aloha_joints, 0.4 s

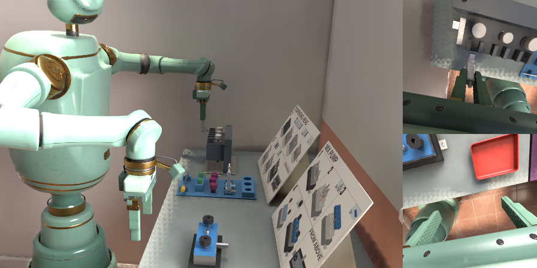R joints 37 84 -41 116 112 -100 60, 367 -436 955, 0 0 -100, 0 -100 0, 110. L joints 60 76 -55 99 118 -111 57, 430 460 977, 0 0 -100, -1 -100 0, 13. Torso joints 351. Base. Camera 562 -1246 1404, -8 96 -28, 100 9 2
[1.052, 1.319, -0.965, 1.734, 2.058, -1.936, 0.992, 0.12, 0.649, 1.475, -0.709, 2.019, 1.962, -1.754, 1.053, 1.00, 0.351, 0.000, 0.000, 0.000]

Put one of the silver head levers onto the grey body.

[1.072, 1.275, -0.967, 1.692, 2.044, -1.959, 1.006, 0.00, 0.648, 1.477, -0.709, 2.021, 1.962, -1.752, 1.052, 1.00, 0.351, 0.000, 0.000, 0.000]
